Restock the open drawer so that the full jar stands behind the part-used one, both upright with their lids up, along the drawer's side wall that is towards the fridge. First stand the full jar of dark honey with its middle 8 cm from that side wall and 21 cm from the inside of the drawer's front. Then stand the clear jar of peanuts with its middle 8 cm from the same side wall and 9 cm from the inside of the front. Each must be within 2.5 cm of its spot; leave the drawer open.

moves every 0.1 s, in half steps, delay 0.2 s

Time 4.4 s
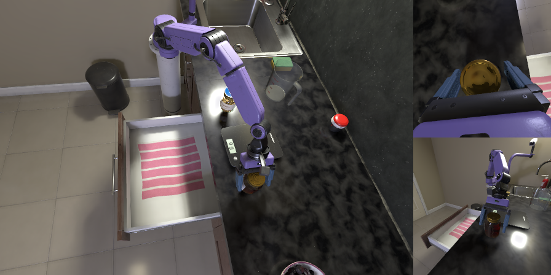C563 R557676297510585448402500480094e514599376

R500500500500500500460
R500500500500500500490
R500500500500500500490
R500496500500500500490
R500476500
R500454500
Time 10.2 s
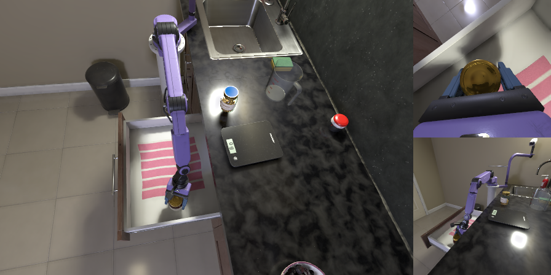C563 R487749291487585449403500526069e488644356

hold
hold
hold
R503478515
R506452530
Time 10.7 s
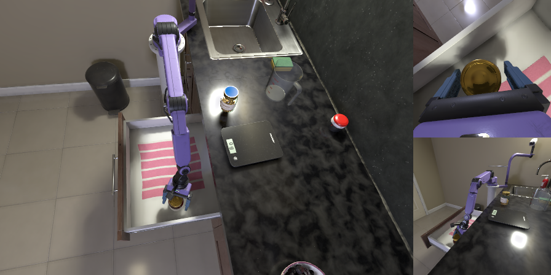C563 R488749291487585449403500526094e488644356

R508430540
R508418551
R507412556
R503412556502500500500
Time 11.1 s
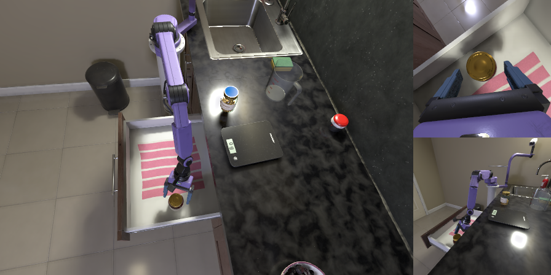C563 R489735299487585449403500525094e489626357

R499412555
R497412556504500501500
R497412556504498501500
R497412556
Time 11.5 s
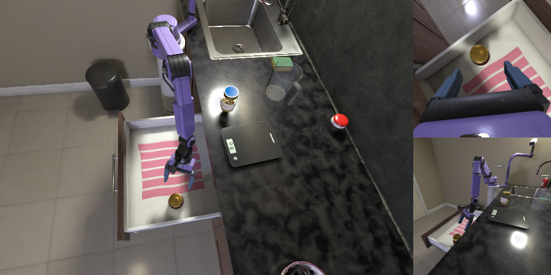C563 R490716311487585450403500525094e489604363

R495412556502500498500
R495412556504500499500
R497414556
R503416560504498501500
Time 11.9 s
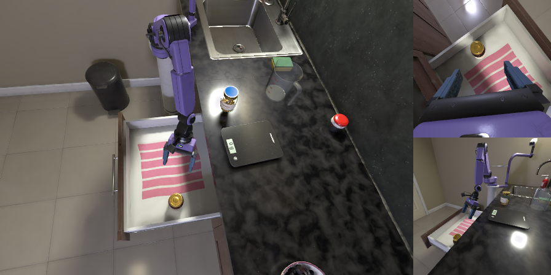C563 R489696324488586451403500524094e487584376

R506416562
R512420563
R518426565504500501500
R524432566
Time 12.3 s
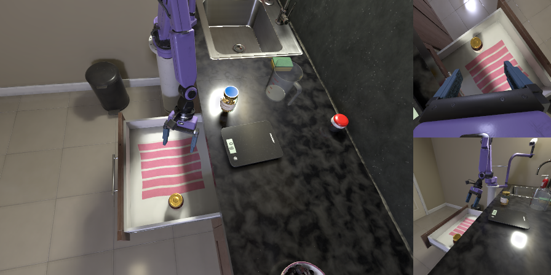C563 R491677337489587452403500523094e486569395

R532438567
R541442573504498499500
R550448577
R556456578504498499500
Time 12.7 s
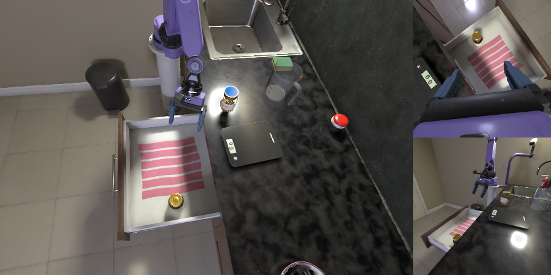C563 R497663352489588454403500523094e484562418

R562464577
R569470577
R573478575504500499500
R577486574504498499500
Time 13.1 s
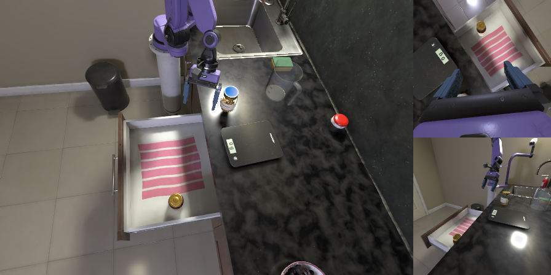C563 R511654368490589455402500522094e482561433

R580492573
R580496569504500501500
R574500561504500499500
R565502553
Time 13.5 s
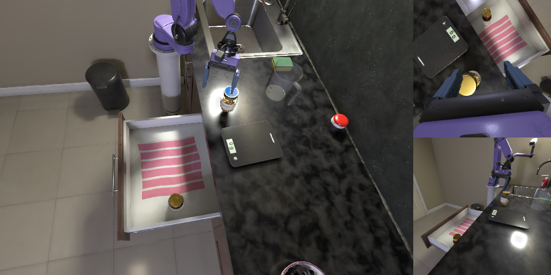C563 R528652384490590457402500522094e488561438

R549502542
R535502529
R520500514
R507500505
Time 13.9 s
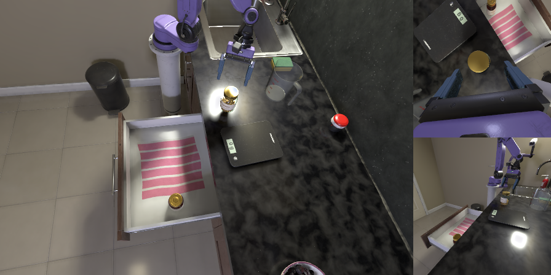C563 R539652393491590457402500521094e495561439

hold
hold
R496520489
R494542476502500500500
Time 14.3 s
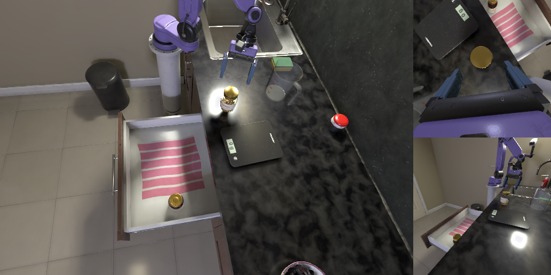C563 R540652394491590457402500521094e495561439

R494556470
R492562468
R494562470
R495558475
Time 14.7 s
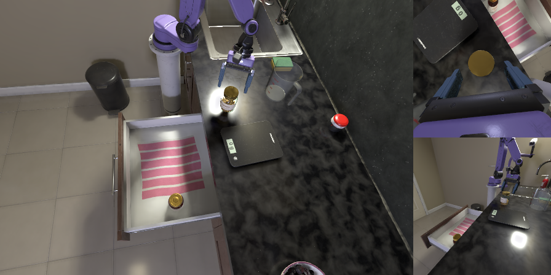C563 R539664388490590458402500521094e504562432

R496544481
R497530485
R498516491
hold
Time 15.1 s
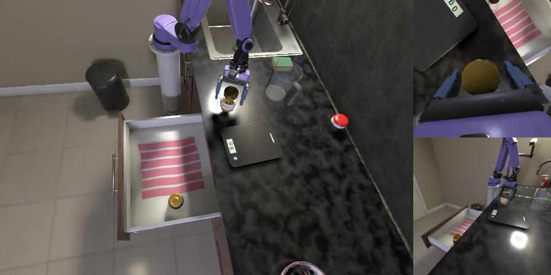C563 R538674383491590458402500521094e513565425

hold
R500498502500498500460
R500500502500498500460
R500500500500500500460
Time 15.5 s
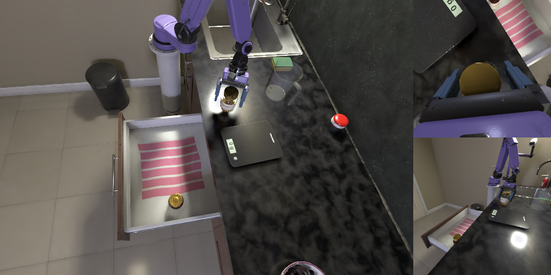C563 R537675383491590458402500521094e513565424

hold
R500500500500500500460
R500500500500500500490
R500496500500500500490
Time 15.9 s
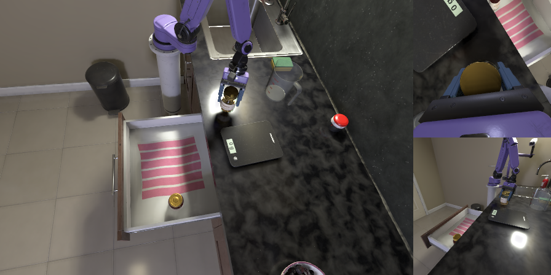C563 R538675383491590458402500520067e513565424

R500478498500500500490
R500456498
R502448500
R502450500
R500470500
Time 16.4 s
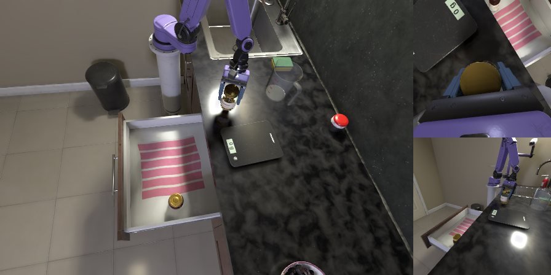C563 R537668383491590458402500521067e506563428

R500490500
hold
hold
hold
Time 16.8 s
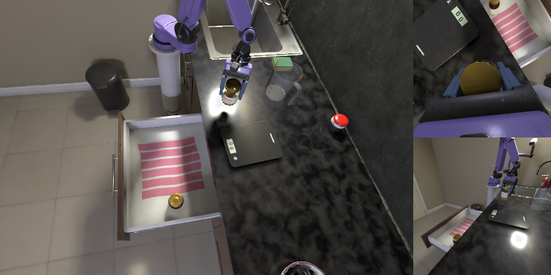C563 R538663383491590458402500520067e504562430

hold
R482498478
R462498454
R446500432
R438500423
R433498418
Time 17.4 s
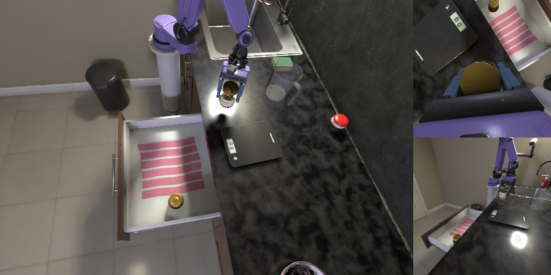C563 R532663376491591458402500520067e500562426

R433498416
R431498415500502500500
R433498416
R435498418
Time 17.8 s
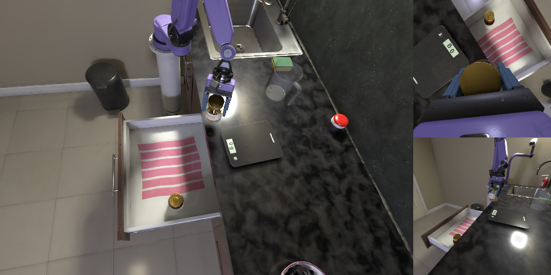C563 R517664358491591459402500521067e493563417

R433498418
R433498416
R433500416
R435504418
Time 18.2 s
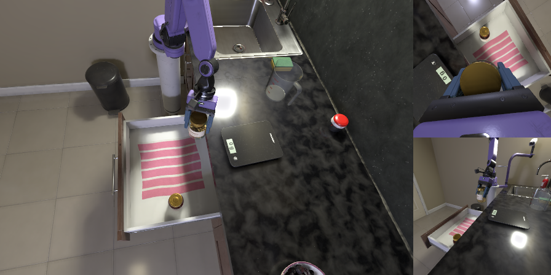C563 R502664340491591459402500521067e487565405

R435510418498502500500
R435516418
R437524418
R440534421
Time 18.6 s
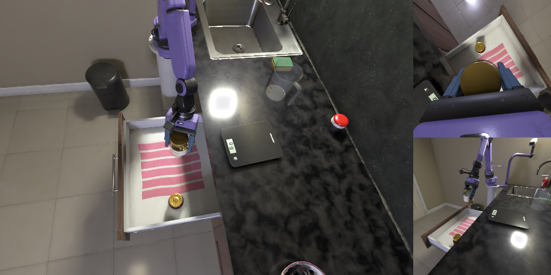C563 R487666321491591459402500522067e479570392

R441544425
R444554430e481554433
R450564435e486560434
R458574443
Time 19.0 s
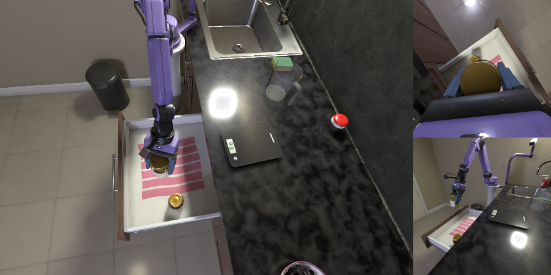C563 R473675304491591459402500522067e473580377

R463584452
R469592459500502500500
R476596467
R482600476
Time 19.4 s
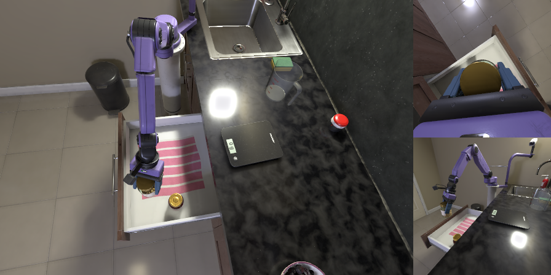C563 R463692292491591459402500522067e468597363

R487602481
R494604489
R499606494
R503606496
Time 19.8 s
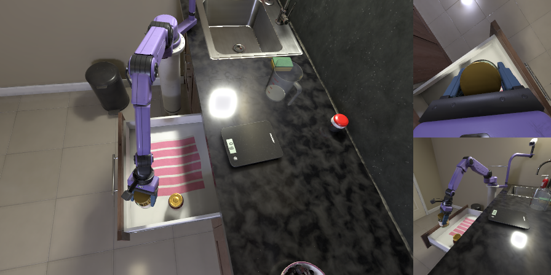C563 R459715287490591459403500523067e465616356

R504602501
R504590501
R506574501
R504552501
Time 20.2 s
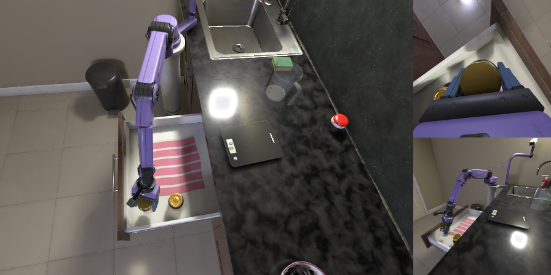C563 R458738286490591459403500523067e465637354

R504532501
R504514501
R504504501
hold
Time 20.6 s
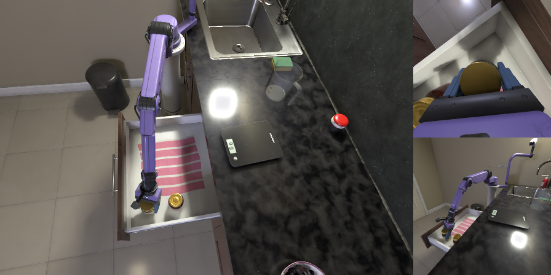C563 R458748286490591459403500523067e465646354

R502502500500500500500
hold
hold
R502502502500500500527
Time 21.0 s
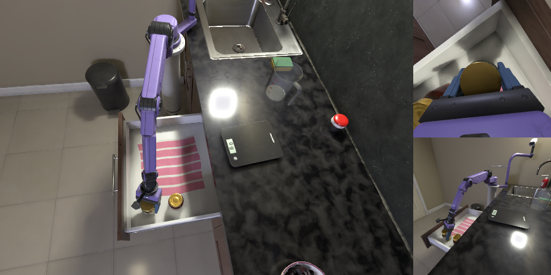C563 R458748286490590459403499523067e466646354

hold
hold
hold
hold
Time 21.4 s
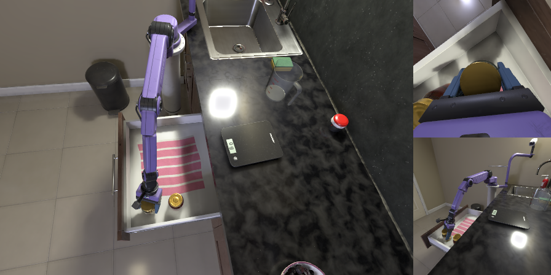C563 R459748286490590458403499523076e466646354

hold
R500496500
R502476509
R504452521
